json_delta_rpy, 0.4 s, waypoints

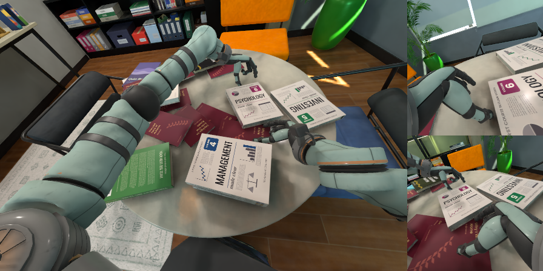R 526 16 776, 7 82 -56, 94 -24 -23, 41, tips 13 3 105, 12 76 105, 5 37 63. L 752 106 770, -23 -42 -88, -80 60 -7, 41, tips 13 -3 104, 12 -76 105, 5 -36 62. Base. Head 24 36. Camera 276 35 1133, 45 32 -83, 37 -92 -16

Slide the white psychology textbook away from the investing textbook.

{"right": {"position": {"x": 9.9, "y": 7.4, "z": -0.9}, "rotation": {"roll": 0.0, "pitch": 0.0, "yaw": 0.3}, "thumb": {"thumb_x": 0.3, "thumb_y": 0.6, "thumb_z": 0.0}, "middle": {"middle_x": 0.0, "middle_y": 0.0, "middle_z": 0.1}}, "left": {"position": {"x": -8.8, "y": -4.6, "z": -0.3}, "rotation": {"roll": 0.1, "pitch": 0.0, "yaw": 0.3}, "thumb": {"thumb_x": -0.2, "thumb_y": 0.0, "thumb_z": 0.0}, "index": {"index_x": -0.1, "index_y": -0.3, "index_z": 0.0}, "middle": {"middle_x": 0.0, "middle_y": 0.0, "middle_z": 0.8}}, "base": {"forward": 0.1, "left": 0.0, "turn_left": 0.0}, "head": {"pan": 0.0, "tilt": -0.1}}
